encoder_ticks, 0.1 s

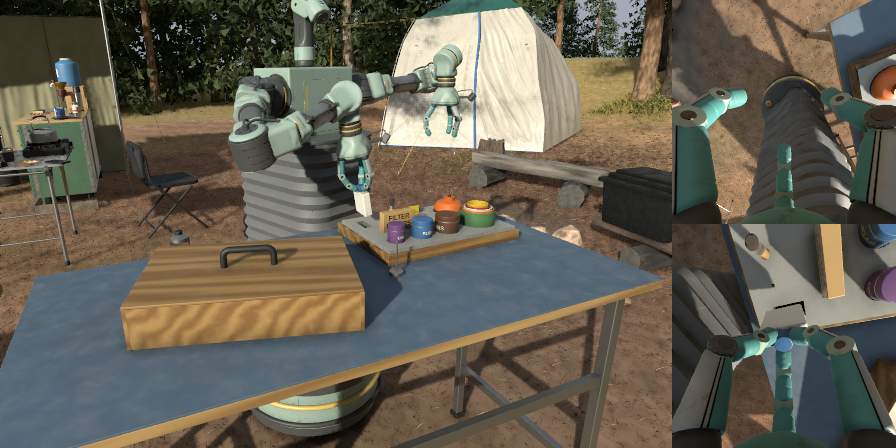R joints 70 41 -64 133 -131 118 -67, 361 -117 153, -1 24 -97, 42 -88 -22, 14, tips 0 -16 146, 13 7 146, -13 7 146. L joints 113 83 -92 133 -121 129 -12, 303 386 240, 0 0 -100, 96 -28 0, 85, tips 0 51 147, 44 -26 146, -44 -25 147. Torso joints 356. Base. Camera 1194 -1056 462, -67 67 -32, 72 70 -2
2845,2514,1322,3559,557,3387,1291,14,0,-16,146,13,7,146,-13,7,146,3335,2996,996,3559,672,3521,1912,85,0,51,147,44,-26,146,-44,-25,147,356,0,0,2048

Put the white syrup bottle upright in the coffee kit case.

2834,2518,1317,3563,547,3378,1293,0,0,-1,138,-6,-4,134,6,-6,134,3335,2997,996,3559,672,3521,1911,86,0,51,147,44,-26,146,-44,-25,147,356,0,0,2048
